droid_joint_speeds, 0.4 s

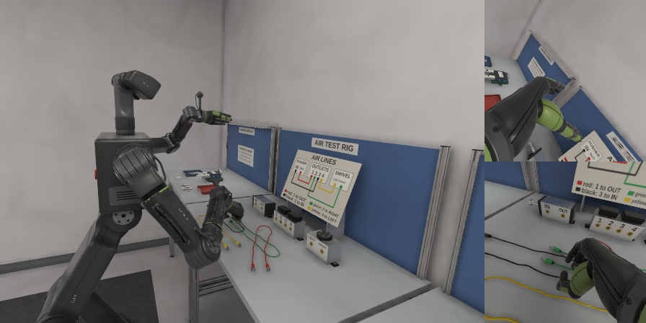R joints 32 20 -53 109 19 -70 72, 463 39 46, -1 50 -87, 100 -1 -1, 10, tips 17 29 105, 18 64 107, 6 43 74, -10 40 65, -21 39 59. L joints 82 50 -45 126 21 -100 136, 533 253 515, 93 -33 -18, -35 -93 -9, 96, tips 15 12 123, 21 -106 124, 4 -106 125, -13 -107 122, -28 -104 102. Torso joints 471. Base. Camera 5 -982 535, 44 88 -18, 90 -44 4

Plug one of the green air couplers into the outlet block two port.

[0.03, -0.09, -0.08, -0.09, -0.09, -0.08, -0.02, 0.88, 0.000, 0.000, 0.000, 0.000, 0.000, 0.000, 0.000, 0.000, 0.000, 0.000, 0.000, 0.000, 0.000, 0.000, 0.000, 0.00, 0.00, 0.00, 0.00, 0.00, 0.00, 0.00, 0.00, 0.000, 0.000, 0.000, 0.000, 0.000, 0.000, 0.000, 0.000, 0.000, 0.000, 0.000, 0.000, 0.000, 0.000, 0.000, 0.000, 0.000, 0.000, 0.000]
